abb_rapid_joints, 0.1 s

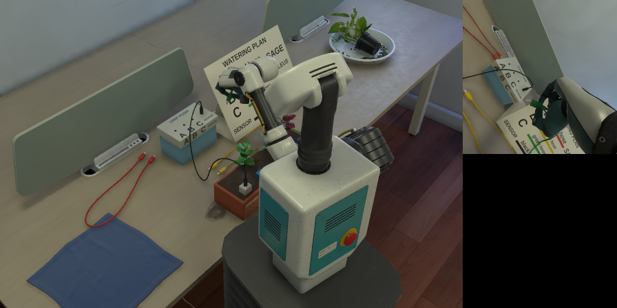R joints 40 2 95 10 -84 -37, 636 -227 263, 32 -23 -92, 82 55 15, 2, tips 18 33 106, 18 56 109, 7 45 62, -10 43 56, -22 42 51. Torso joints 353. Base. Camera -534 565 1296, 61 -41 -68, -56 -83 0
MoveAbsJ [40.2,1.8,95.3,10.2,-84.3,-36.6], vmax, fine, tool0;
g_MoveTo 2.4;
Set_thumb [17.7,33.4,106.2];
Set_index [18.3,56.4,109.4];
Set_middle [6.6,45.2,62.3];
Set_ring [-10.1,43.2,55.7];
Set_little [-21.8,41.9,51.0];
Set_torso [352.9];
Set_base [0.0,0.0,0.0];

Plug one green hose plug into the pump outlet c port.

MoveAbsJ [40.1,1.9,95.4,10.3,-84.3,-36.5], vmax, fine, tool0;
g_MoveTo 0.0;
Set_thumb [18.8,45.2,99.2];
Set_index [21.5,39.7,99.2];
Set_middle [6.6,44.4,62.9];
Set_ring [-10.2,43.5,55.5];
Set_little [-21.2,41.0,51.8];
Set_base [3.4,34.9,-1.4];
